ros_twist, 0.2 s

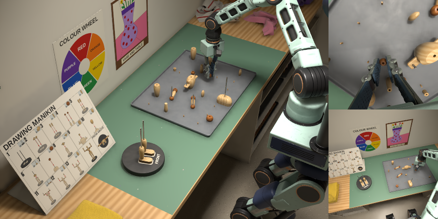R 532 -256 51, 0 0 -100, 49 87 0, 18. Base. Camera -173 1364 1339, 38 -65 -65, -86 -51 0

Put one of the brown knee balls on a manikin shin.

twist: {linear: {x: 0.001, y: 0.056, z: 0.189}, angular: {x: 0.00, y: 0.00, z: 0.00}}
gripper: {position: 0.000}
cmd_vel: {linear: {x: 0.000, y: 0.000}, angular: {z: 0.00}}
